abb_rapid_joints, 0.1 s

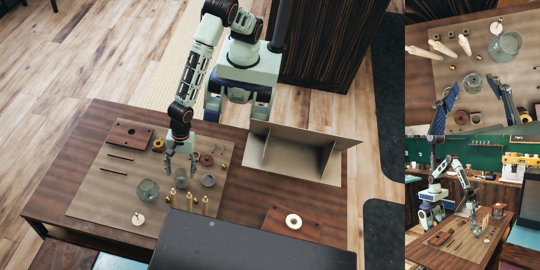R joints 13 44 -3 100 16 26 -35, 577 -131 921, 21 3 -98, 11 -99 0, 78. Torso joints 445. Base. Camera 1271 115 2060, -61 -14 -78, -25 97 1
MoveAbsJ [13.3,43.9,-3.2,99.9,15.6,26.1,-35.1], vmax, fine, tool0;
g_MoveTo 78.4;
Set_torso [445.2];
Set_base [0.0,0.0,0.0];

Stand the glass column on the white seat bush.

MoveAbsJ [13.8,45.4,-2.6,99.9,15.8,24.3,-35.6], vmax, fine, tool0;
